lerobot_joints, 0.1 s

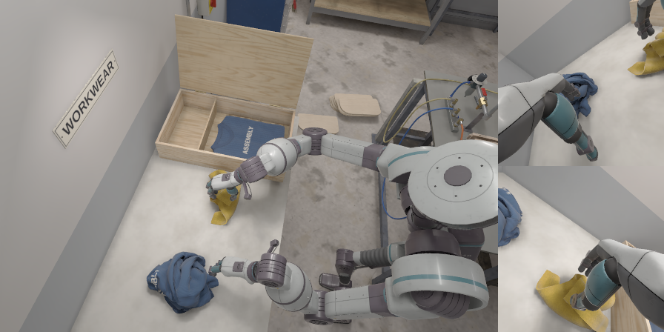R joints 80 32 -49 107 -146 93 -129, 777 -96 962, -1 0 -100, 100 0 -1, 56, tips 22 18 153, 29 95 155, 6 94 154. L joints 52 3 2 127 4 -115 1, 660 214 981, 0 0 -100, -100 0 0, 119, tips 21 13 152, 30 -130 154, 6 -130 154. Torso joints 444. Base. Camera 626 497 2146, 5 -54 -84, -98 -19 6
{"right_j1.pos": 79.9, "right_j2.pos": 32.5, "right_j3.pos": -49.3, "right_j4.pos": 107.4, "right_j5.pos": -146.4, "right_j6.pos": 92.9, "right_j7.pos": -129.5, "right_grip.pos": 47, "right_thumb_x.pos": 21.6, "right_thumb_y.pos": 18.0, "right_thumb_z.pos": 153.4, "right_index_x.pos": 29.5, "right_index_y.pos": 95.1, "right_index_z.pos": 154.7, "right_middle_x.pos": 6.0, "right_middle_y.pos": 94.3, "right_middle_z.pos": 154.5, "left_j1.pos": 51.8, "left_j2.pos": 3.0, "left_j3.pos": 1.6, "left_j4.pos": 127.0, "left_j5.pos": 3.5, "left_j6.pos": -115.2, "left_j7.pos": 0.6, "left_grip.pos": 100, "left_thumb_x.pos": 21.4, "left_thumb_y.pos": 13.5, "left_thumb_z.pos": 151.9, "left_index_x.pos": 29.9, "left_index_y.pos": -129.6, "left_index_z.pos": 153.6, "left_middle_x.pos": 5.8, "left_middle_y.pos": -130.1, "left_middle_z.pos": 154.5, "t1.pos": 444.4, "forward.pos": 0.0, "left.pos": 0.0, "turn_left.pos": 0.0}

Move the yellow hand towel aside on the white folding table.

{"right_j1.pos": 79.5, "right_j2.pos": 29.1, "right_j3.pos": -51.2, "right_j4.pos": 104.1, "right_j5.pos": -149.5, "right_j6.pos": 91.1, "right_j7.pos": -128.8, "right_grip.pos": 42, "right_thumb_x.pos": 21.6, "right_thumb_y.pos": 21.2, "right_thumb_z.pos": 153.4, "right_index_x.pos": 29.5, "right_index_y.pos": 91.1, "right_index_z.pos": 154.7, "right_middle_x.pos": 6.0, "right_middle_y.pos": 91.3, "right_middle_z.pos": 154.5, "left_j1.pos": 51.9, "left_j2.pos": 3.0, "left_j3.pos": 1.6, "left_j4.pos": 127.0, "left_j5.pos": 3.6, "left_j6.pos": -115.2, "left_j7.pos": 0.6, "left_grip.pos": 100, "left_thumb_x.pos": 21.4, "left_thumb_y.pos": 13.5, "left_thumb_z.pos": 151.9, "left_index_x.pos": 29.9, "left_index_y.pos": -129.6, "left_index_z.pos": 153.6, "left_middle_x.pos": 5.8, "left_middle_y.pos": -130.1, "left_middle_z.pos": 154.5, "t1.pos": 444.1, "forward.pos": 0.1, "left.pos": 0.1, "turn_left.pos": 0.0}
